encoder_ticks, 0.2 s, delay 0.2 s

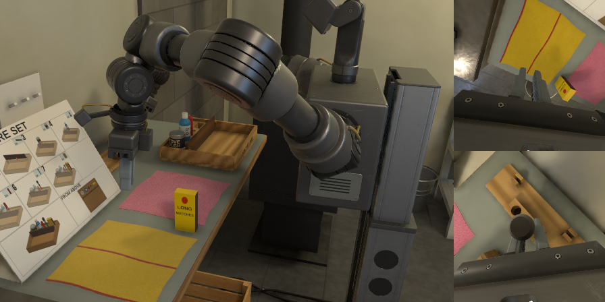R joints 106 27 -116 68 -41 26 -92, 731 -188 98, 32 48 -82, 83 -55 0, 16. L joints 150 47 -135 110 -80 31 -29, 462 410 223, 8 2 -100, 18 -98 -1, 14. Torso joints 671. Base. Camera 111 1134 638, 19 -90 -40, -98 -22 3
3254,2360,731,2818,1585,2344,1001,16,3756,2587,508,3296,1141,2406,1713,14,671,0,0,2048

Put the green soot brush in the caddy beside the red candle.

3334,2473,728,2948,1542,2383,955,10,3756,2587,508,3297,1141,2406,1714,14,671,0,0,2048
